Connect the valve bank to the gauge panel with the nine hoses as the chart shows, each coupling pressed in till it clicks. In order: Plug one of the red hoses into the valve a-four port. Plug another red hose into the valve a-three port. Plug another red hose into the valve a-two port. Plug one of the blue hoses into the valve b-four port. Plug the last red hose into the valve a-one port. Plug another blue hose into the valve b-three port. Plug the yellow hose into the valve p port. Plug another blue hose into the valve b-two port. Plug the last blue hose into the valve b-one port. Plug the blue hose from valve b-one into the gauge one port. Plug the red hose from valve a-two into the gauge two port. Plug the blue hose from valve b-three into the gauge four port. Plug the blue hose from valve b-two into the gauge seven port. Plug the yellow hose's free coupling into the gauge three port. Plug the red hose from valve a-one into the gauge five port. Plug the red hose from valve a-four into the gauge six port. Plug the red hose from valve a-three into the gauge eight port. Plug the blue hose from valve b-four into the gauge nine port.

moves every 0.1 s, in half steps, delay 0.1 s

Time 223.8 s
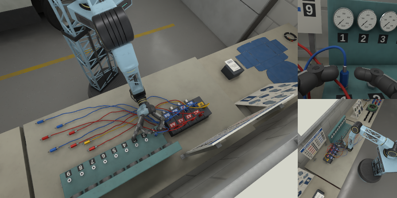C564 R522699299537501407407500463025t500473658i530624658m500522660r470624657e476584358

R465490588502500504500t500503500
R463484590510496510500
R465480578516492518500
R467478564518490524500
R464478546518488530500
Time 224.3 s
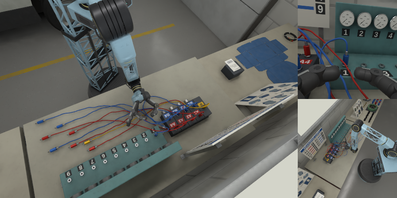C564 R513696319540514410409494459023t500476658i530625657m500522660r470624657e475572360

R456480532520488534500
R444482516518490536500
R434486507518490536500
R430490497516490536500
R426490491516488536500
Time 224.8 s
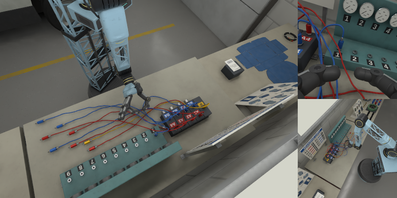C564 R499692324541539417418475448022t500476657i530625657m500522660r470624657e471550367

R426492489514486536500
R426494485514486536500
R426496485514484536500
R426496485512484536500
R424496483512482536500
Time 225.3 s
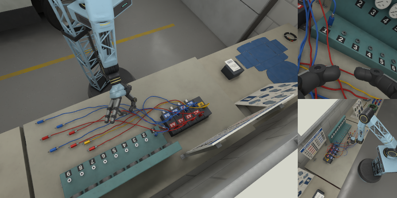C564 R481692320536559428436459435022t500476657i530625657m500522660r470624657e464535373

R426498483512480534500
R426498481512480532500
R428498483512478532500e478468516
R428498481512478532500e476472514
R430500481512476530500e470476510
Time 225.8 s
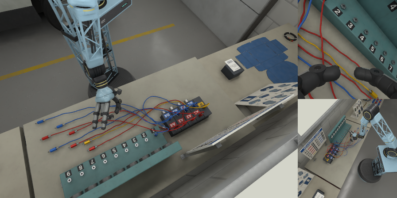C564 R462692316529575440463451421022t500476657i530625657m500522660r470624657e457527377

R430500481514476530500
R430500483514476528500
R432500481512474528500
R432502483514474528500
R436502481514474526500
